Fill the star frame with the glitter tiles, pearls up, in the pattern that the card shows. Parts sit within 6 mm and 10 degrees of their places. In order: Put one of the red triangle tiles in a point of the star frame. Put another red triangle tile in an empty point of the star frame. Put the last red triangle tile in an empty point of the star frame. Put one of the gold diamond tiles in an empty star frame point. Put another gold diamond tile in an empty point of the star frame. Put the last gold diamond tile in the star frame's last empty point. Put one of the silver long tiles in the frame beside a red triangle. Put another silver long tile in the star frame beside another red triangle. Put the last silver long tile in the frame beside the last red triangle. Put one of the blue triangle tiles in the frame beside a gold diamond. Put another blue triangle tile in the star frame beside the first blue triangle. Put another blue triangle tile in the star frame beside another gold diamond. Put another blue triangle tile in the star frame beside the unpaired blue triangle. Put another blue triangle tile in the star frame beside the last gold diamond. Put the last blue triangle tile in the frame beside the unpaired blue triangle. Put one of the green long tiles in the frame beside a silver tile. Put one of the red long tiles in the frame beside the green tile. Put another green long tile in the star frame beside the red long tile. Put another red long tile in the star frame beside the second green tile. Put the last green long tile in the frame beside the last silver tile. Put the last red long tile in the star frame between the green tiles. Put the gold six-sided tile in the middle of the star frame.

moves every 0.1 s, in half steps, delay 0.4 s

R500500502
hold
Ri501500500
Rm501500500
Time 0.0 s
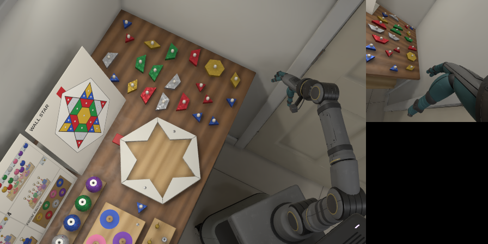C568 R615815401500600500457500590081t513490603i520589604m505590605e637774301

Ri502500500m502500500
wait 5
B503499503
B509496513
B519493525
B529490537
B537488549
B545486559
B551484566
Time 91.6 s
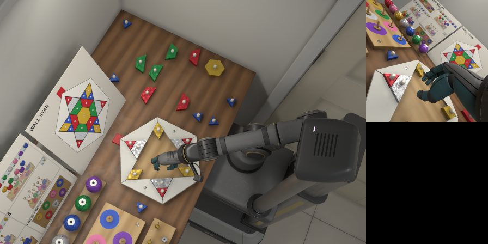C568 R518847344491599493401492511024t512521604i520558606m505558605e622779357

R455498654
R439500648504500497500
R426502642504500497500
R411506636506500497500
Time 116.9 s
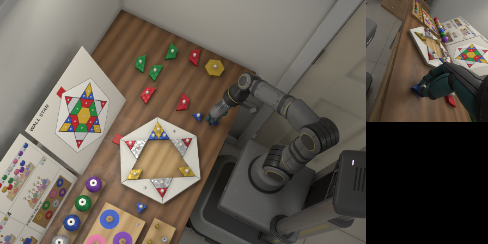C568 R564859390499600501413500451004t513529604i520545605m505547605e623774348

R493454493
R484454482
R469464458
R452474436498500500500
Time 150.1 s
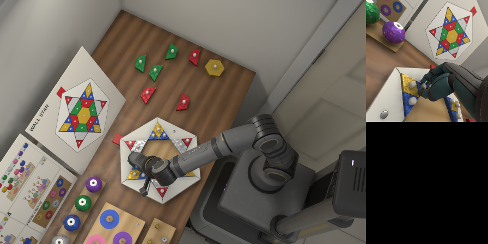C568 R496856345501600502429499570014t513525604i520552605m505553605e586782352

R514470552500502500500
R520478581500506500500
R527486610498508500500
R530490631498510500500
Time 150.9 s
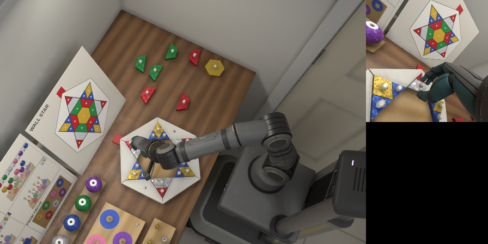C568 R499847358501600502431499572024t513521604i520558605m506558605e593779353

R536498648500510500500
R538498648500510500500
R538498648500510500500
R536500648500510500500e497518556
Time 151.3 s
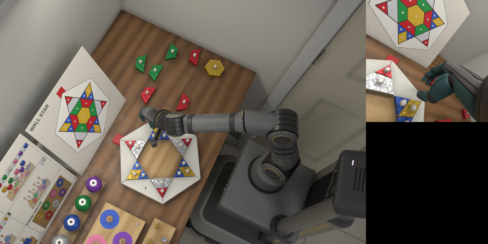C568 R505846384501600501435499576024t513521604i520558605m506558605e599777356

R536504648500510500500
R536510648500510500500
R537516644500510500500
R535522641500510502500
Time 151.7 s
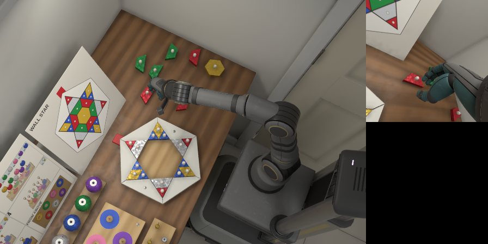C568 R512846411501600501440500580024t513521604i520558605m506558605e599779362

R533526627500510502500
R527528606
R519524573502506500500
R512520546
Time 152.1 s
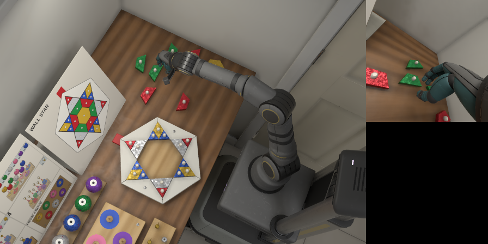C568 R518848438501600500446501584024t513521604i520558605m506558605e597784374

R503510521
R501506508
hold
hold
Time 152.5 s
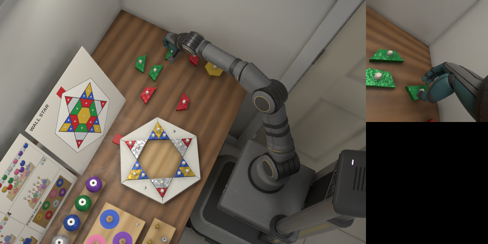C568 R523853459501600499450501586024t513521604i520558605m506558605e595792385

hold
hold
hold
hold
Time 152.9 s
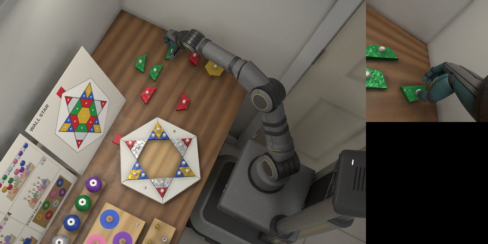C568 R524854461501600500450500587024t513521604i520558605m506558605e595793387

R498498498
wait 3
R504500500
R506498501
R508500499
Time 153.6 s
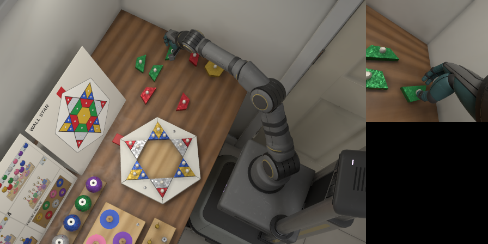C568 R524854461501600500450500587024t513521604i520558605m506558605e595793386

R506502499500502502500
R504502499
hold
hold
R500512500t500502500i500497500m500497500
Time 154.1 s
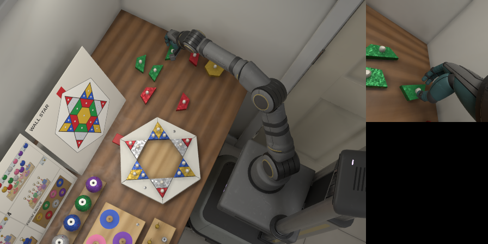C568 R525854461501600500451500587024t513521604i520558605m506558605e595792386

R500522500500498498500t500504500i500495500m500495500
R500526500i500495500m500495500
R500520500t500503500i500495500m500495500
R500512500t500503500i500495500m500495500
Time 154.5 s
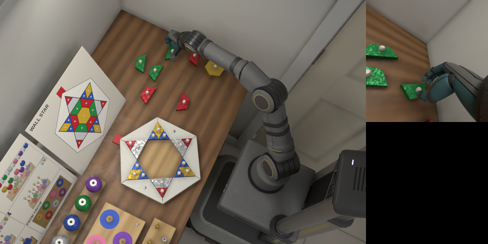C568 R525854461500600500451500587024t513521604i520558605m506558605e596792386

Ri500495500m500495500
Rt500503501i500495500m500495500
Rt500503501i500494500m500495500
Rt500502500i500494500
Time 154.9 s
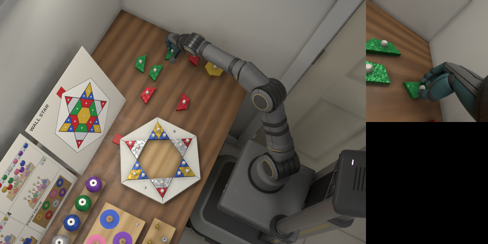C568 R525858461501600500451500587014t513525604i520551605m506552605e595793386

Rt500503499i499499499m499498499
Rt500508497i499498498m499497498
Rt501509497
Rm500497498
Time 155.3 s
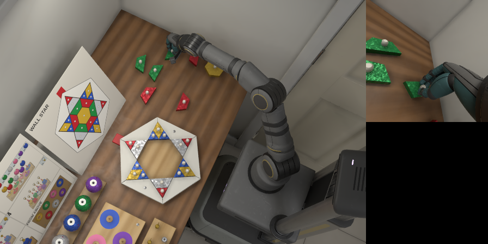C568 R525859461501600500451500587007t513527605i520545606m506547606e595793386

Rt500507498i499497499m500495498
hold
R500498500
R498490500
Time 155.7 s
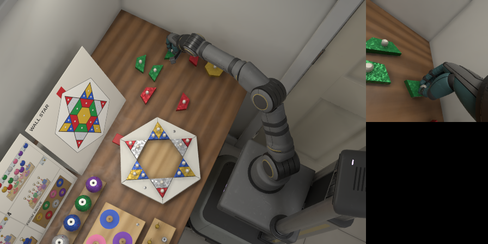C568 R525859461501600500451500587005t513529604i520545605m505547605e595793386

R498480500
R500466500
R500456500
R499454492
R495454479
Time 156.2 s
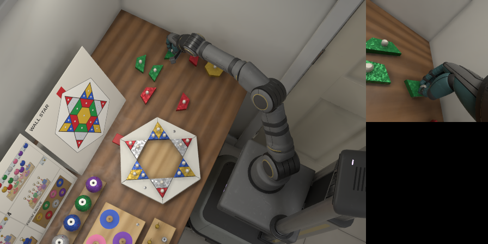C568 R525858461501600500451500587005t513529604i520545605m505547606e595793386

R488464450e509474473
R482474421500502498500
R477482392
R472488372
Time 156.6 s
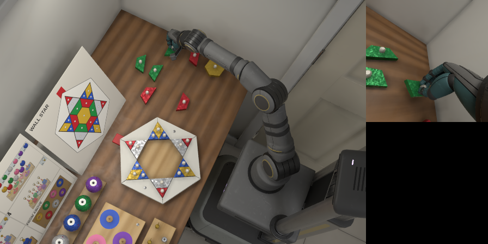C568 R525851461501600500451500587005t513529604i520545605m505547606e596791385

R471492359t499508497m500494497
R470496355498502498500t499509497i499496499
R470496355t499510497m499493497
R468498355500502498500
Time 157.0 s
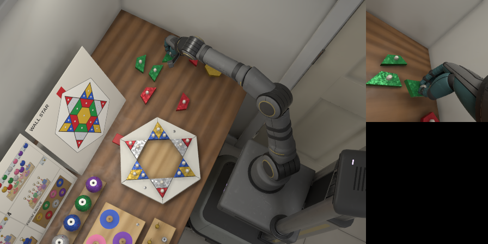C568 R522846448501600501451500587005t513529604i520545605m505547606e597785378

R470498353
R470500353500502498500
R470500355t500509497m500494497
R468504355498502498500t500510497m500493497
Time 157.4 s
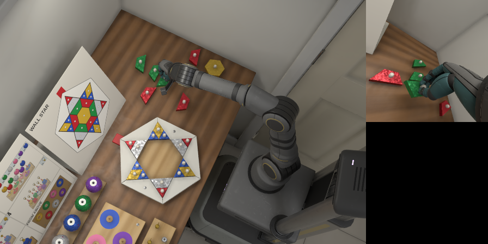C568 R517845421502600501452500588004t513529604i520544605m506547605e599779364

R469506357
R469508361500502500500t500509498i500498499m500494497
R473510376500502498500t500510497i499497499e466512496
R477510394m500493497
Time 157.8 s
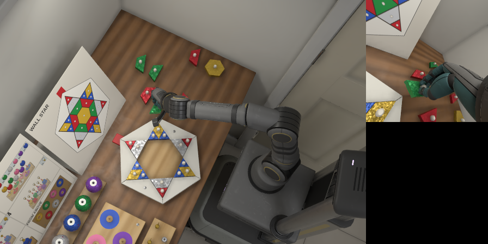C568 R511845394502600502453500588004t512529604i520544605m505547606e599777356

R485510428
R492508455m499493496
R496504481t500509497
Rt500507498i500498499m499494497
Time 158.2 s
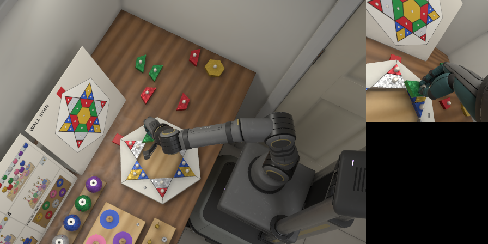C568 R506846368503600502454499589004t512529604i520544605m505547606e595778353

hold
hold
hold
hold
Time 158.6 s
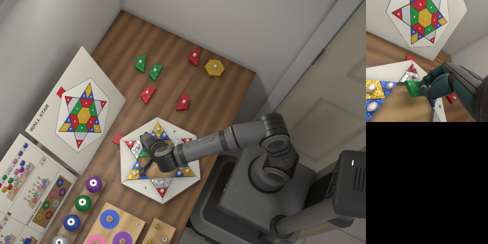C568 R504848358503600502455500589004t512529604i520545605m505547605e591780353

hold
R500500504
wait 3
R500508500500504498500
R500516500502508498500
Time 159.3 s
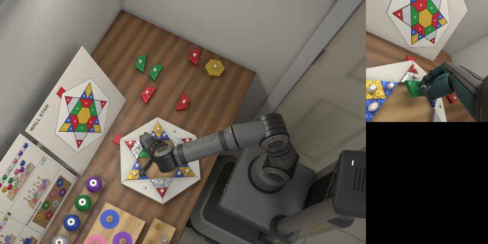C568 R504848358503600502454500589004t512529604i520544605m505547605e591780353

R500524500502508498500
R500528502500504498500
R500526502
R500524502
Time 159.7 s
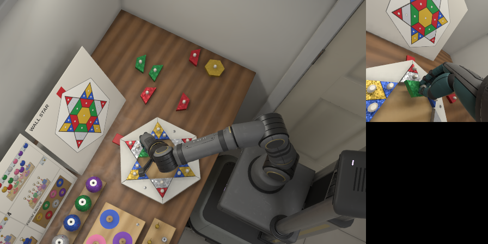C568 R504848358504600502455500590004t512529604i520545605m505547605e590780353

R500518502
R500514502
R498510502
R496508503
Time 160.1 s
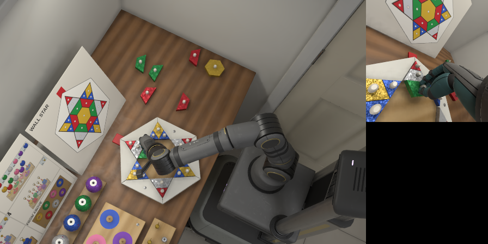C568 R504853358505600502458500591004t512529604i520545605m505547605e587782353

R496506503
R498504504
hold
hold
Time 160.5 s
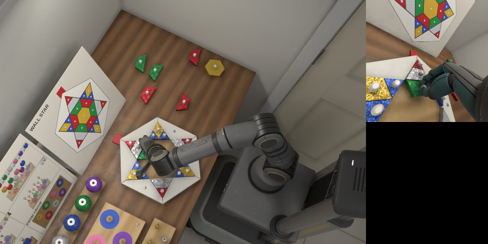C568 R504856358505600502458500591004t512529604i520545605m505547605e586782353

Rt499504499i500499500m500497499
Rt500501500i500501500m500499500
Rt500499500m500501500
R500500502t500498500i500502500m500502500
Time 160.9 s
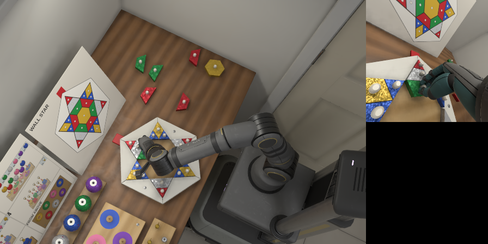C568 R503857358505600502458500591004t512529604i520544605m505547605e586783354

Rt500498500i500503500m500503500
R500498502t500497500i500503500m500503500
R500492502t500492500i500511500m500509500
R500486502t500494499
R500478502t500497499
R500472502
R505466511500502500500
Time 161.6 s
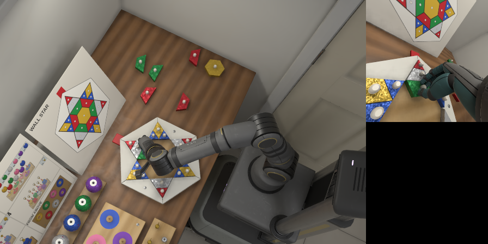C568 R503857358505600502458500591012t512525605i520548605m505551606e586783354

R511464524500504500500
R522470549500510502500
R535478575500516502500
R547486607500522502500
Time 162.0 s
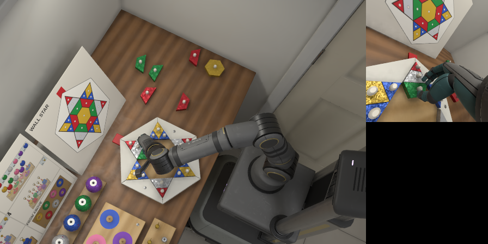C568 R503853358505600502458500591024t512521604i520557605m505558606e587782353

R557490626500526502500
R561494639500528502500
R565496641500528502500
R565498641500530500500
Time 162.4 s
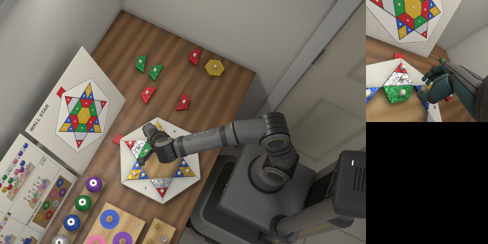C568 R507847368504600502465500594024t512521604i520557605m505558606e592780353

R565498641500530500500
R565498641500530502500
R565500643500528502500
R565504643500528502500e499510544
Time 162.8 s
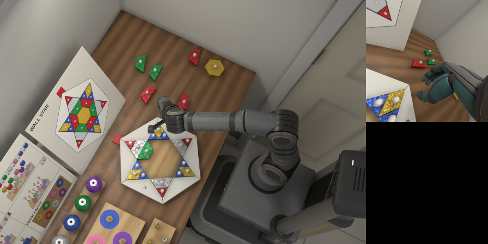C568 R519847393503600500481500598024t512521604i520557605m505558606e598777355

R565510641502528502500
R565516639502530502500
R562522635502528502500
R555526622502526502500
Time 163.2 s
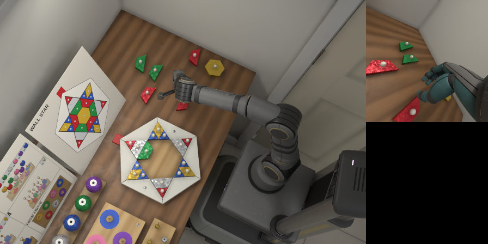C568 R530846419502600499500501600024t512521604i520557605m505558606e600778359

R548528603502520502500
R533524573502514500500
R521520545502508500500
R509512521
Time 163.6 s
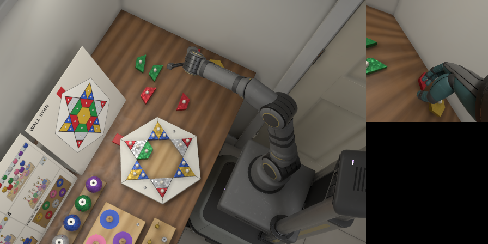C568 R542850445501600499518501598024t512521604i520557605m505558606e598781369

hold
R500500500500502500500
hold
hold
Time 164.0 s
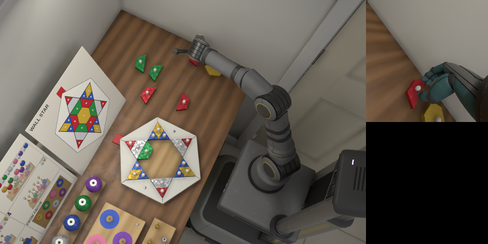C568 R547854458500600500527500596024t512521604i520557605m505558606e596786377

R498512500t500501500i500498500m500496499
R498522498500498500500t500503500i500495500m500494499
R498526498t500503501
R500518498t500503501i500495500m500495500
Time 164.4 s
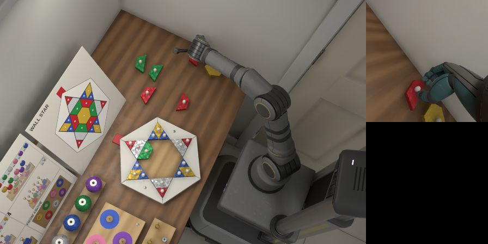C568 R548854458500600500528500596024t512521604i520557605m505558606e595786377

R500510500t500503500i500495500m500496500
Rt500505500i500495500m500496500
Rt500505500i500495500m500495500
Rt500505500i500495500m500495500
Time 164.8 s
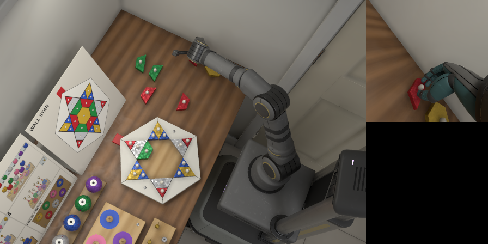C568 R547858458500600500527500596017t512523604i520553605m505553605e595787378

Rt500505500i500494500m500495500
Rt500502499i499499499m500500499
Rt501506498i499498499m500498499
Rt501511497i498496498m500497498
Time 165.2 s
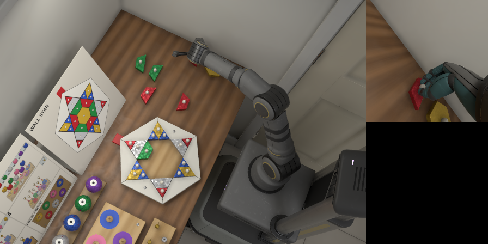C568 R547859458500600500527500596007t512527605i520548606m505547605e595787378

Rt501512496i499494498m500495498
hold
Ri498493497m500494497
hold
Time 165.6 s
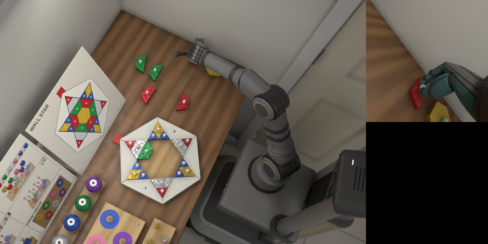C568 R547859458500600500527500596005t513529604i520547606m505546605e595787378

hold
hold
R500500500
hold
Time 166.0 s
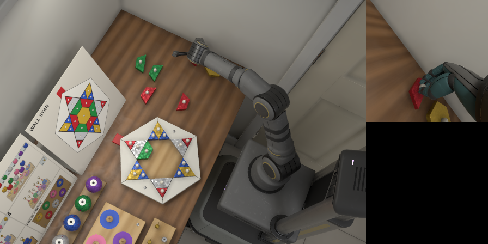C568 R547859458500600500527500596004t512530604i520546605m506546605e595787378

hold
R500490500
R500480500
R500466500
R498458498
R497452492500496500500
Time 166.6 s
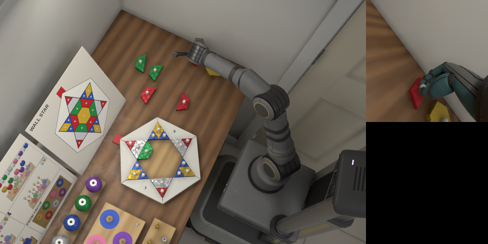C568 R547859457500600500527500596004t512529604i520546605m506546605e595787378

R494454481500490500500
R487464462502476500500
R477476439500464500500
R468484415500450500500
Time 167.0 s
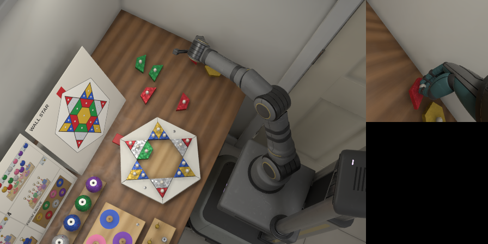C568 R547854457500600500527500596004t512529604i520546605m506546605e595786377

R464488401500440500500
R459494390500434500500
R460496386500432500500
R458498386500430500500
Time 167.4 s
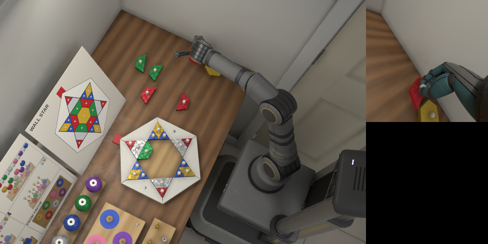C568 R545847451500600500514500599004t512529604i520546605m506546605e599782371

R458498386500430500500
R458500386500430500500
R458500386498430500500t502511497i499494498m499494497
R458500386498430500500
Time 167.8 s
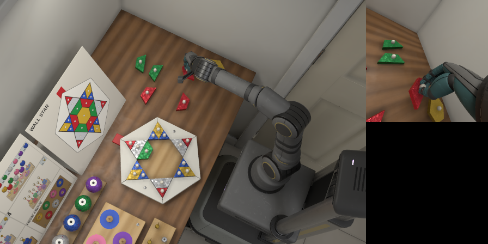C568 R538845431500600501474499597004t512529604i520546605m506546605e606776359

R456500386498430502500
R456502386498430502500
R458504386498430502500
R458506386498430502500
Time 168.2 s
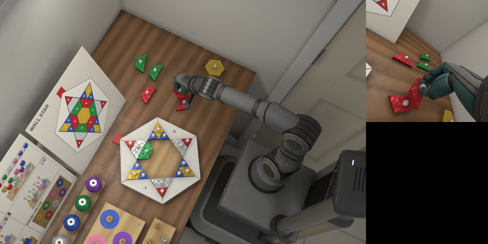C568 R531845410500600502435498576004t513529604i520546605m506546605e612774349

R457508390498432502500
R462510403498440500500
R468510417498450500500
R477508441498464500500
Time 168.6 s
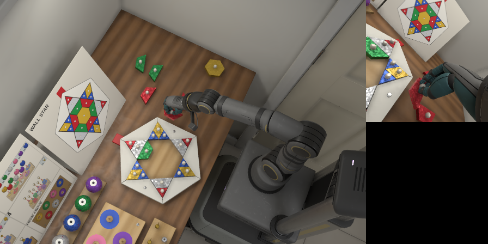C568 R523845389499600501409498541004t513530604i521546606m505546605e614774345

R484506464498478502500
R492504483498488502500
hold
hold
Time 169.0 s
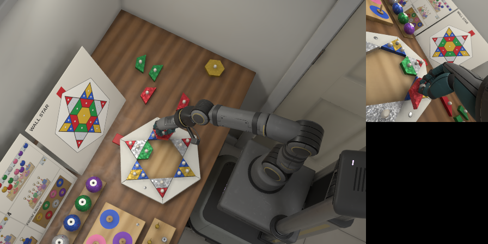C568 R517847370498600501400498503004t513530604i521546606m505546605e613774346

hold
R501506504502492502500
R501514504503486504500
R501522504503488504500
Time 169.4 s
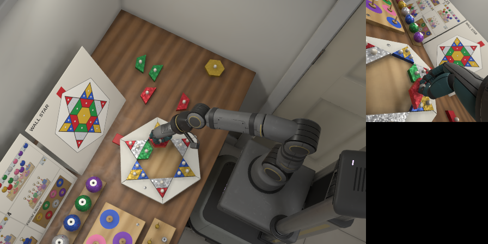C568 R515848365498600500400498493004t513530604i521546606m505546605e611774347

R500526502t500510497
R500526502
R500524502
R500518502
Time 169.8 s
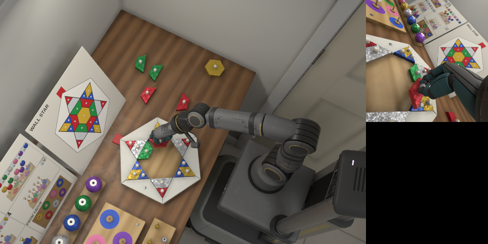C568 R515849366496600500401497489004t513530604i521546606m505546605e611774348

R500514502
R500510504
R499508506
R499506506
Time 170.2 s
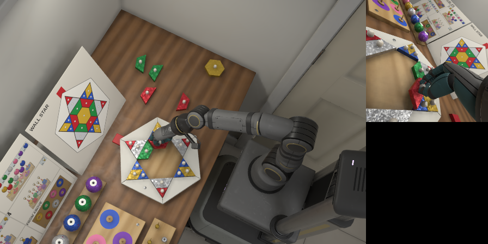C568 R515854366495600501401495486004t513530605i521546606m505546605e609774349

hold
hold
hold
Rt500505499i499497499m500497499
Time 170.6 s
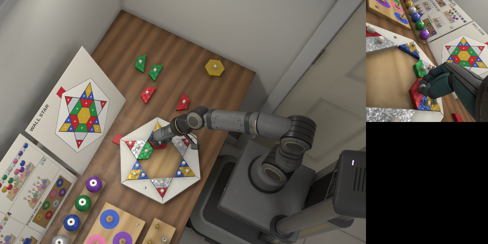C568 R515856366495600501401495486004t513530605i521546606m505546605e608775350

Rt500499500i500499500m500499500
Ri500501500m500501500
Rt500498500i500501500m500502500
Rt500498500i500502500m500502500
Rt500497500i500503500m500503500
R500494502t500492499i500510499m500510499
R500488502t500494500i499510499m500510500
R500476502i499507499m500507500
R500470502i499502500
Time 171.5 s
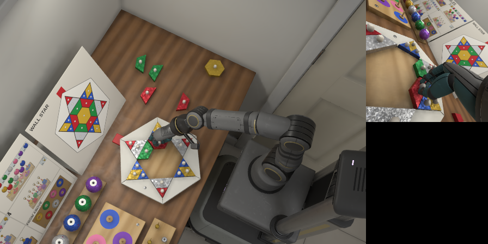C568 R515857366495600501401496486008t513528605i521549606m506548605e608775350

R499464510500502500500
R495464526500508500500i500499500
R487472555498518500500
R479478584498528500500
